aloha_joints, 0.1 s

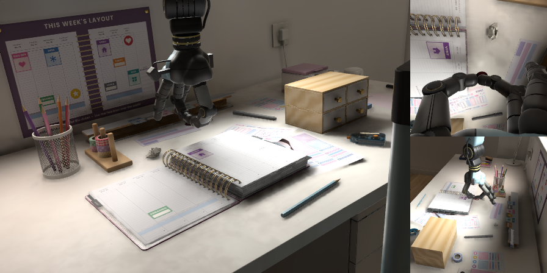R joints 30 72 3 112 12 -8 -29, 522 -231 63, 7 -2 -100, 98 -20 7, 0, tips 0 -13 157, 30 105 171, 0 7 159, -30 106 171. Torso joints 802. Base. Camera -101 385 361, 65 -68 -36, -74 -66 -9
[0.521, 1.263, 0.050, 1.954, 0.205, -0.146, -0.513, 0.00, 0.000, -0.013, 0.157, 0.030, 0.105, 0.171, 0.000, 0.007, 0.159, -0.030, 0.106, 0.171, 0.802, 0.000, 0.000, 0.000]

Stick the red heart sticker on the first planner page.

[0.600, 1.280, 0.063, 2.036, 0.143, -0.253, -0.538, 0.00, 0.000, -0.012, 0.157, 0.030, 0.105, 0.171, 0.000, 0.005, 0.158, -0.030, 0.106, 0.171, 0.802, 0.000, 0.000, 0.000]
